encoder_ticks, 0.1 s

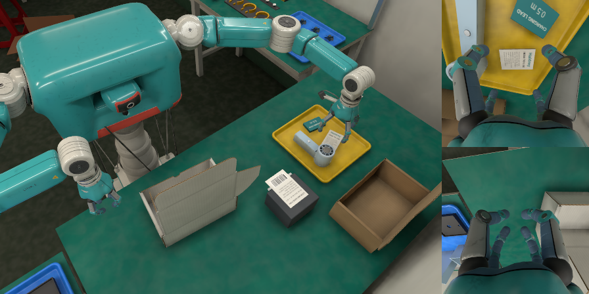R joints 74 53 -58 126 86 -98 41, 372 -165 141, 6 1 -100, 70 71 4, 31, tips 0 -22 123, 22 0 123, 0 22 123, -22 0 123. L joints 51 78 -45 62 88 -87 -28, 476 619 86, 1 -1 -100, -93 36 -1, 106, tips 0 60 123, 60 0 123, 0 -60 124, -60 0 123. Torso joints 358. Base. Camera 869 -97 941, -50 30 -81, 52 86 0
2886,2646,1394,3479,3030,931,2516,31,0,-22,123,22,0,123,0,22,123,-22,0,123,2623,2938,1535,2750,3047,1053,1735,106,0,60,123,60,0,123,0,-60,124,-60,0,123,358,0,0,2048

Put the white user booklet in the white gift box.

2886,2646,1394,3478,3030,931,2515,31,0,-23,124,23,0,123,0,23,123,-23,0,123,2606,2898,1527,2703,3029,1090,1717,107,0,60,123,60,0,123,0,-60,123,-60,0,123,358,0,0,2048
